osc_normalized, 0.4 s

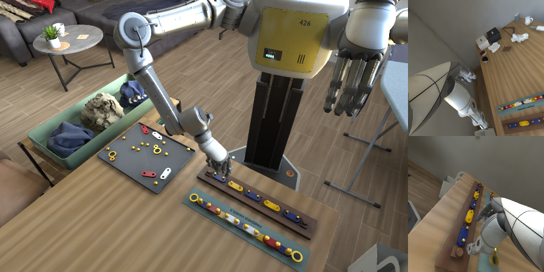R 480 -129 85, 0 0 -100, 33 94 0, 43, tips 12 10 134, 16 91 136, 6 47 80, -10 43 71. L 581 128 582, 0 0 -100, -100 0 0, 104, tips 9 10 133, 25 -112 135, 6 -113 135, -11 -113 131. Base. Camera 1056 45 863, -66 -27 -71, -37 93 -1

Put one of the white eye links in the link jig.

[0.061, -0.270, 0.000, 0.008, 0.008, -0.445, 0.12, 0.000, 0.000, 0.000, 0.000, 0.000, 0.000, 0.000, 0.000, 0.000, 0.000, 0.000, 0.000, 0.000, 0.000, 0.000, 0.000, 0.000, 0.000, -1.00, 0.000, 0.000, 0.000, 0.000, 0.000, 0.000, 0.000, 0.000, 0.000, 0.000, 0.000, 0.000, 0.000, 0.000, 0.000]
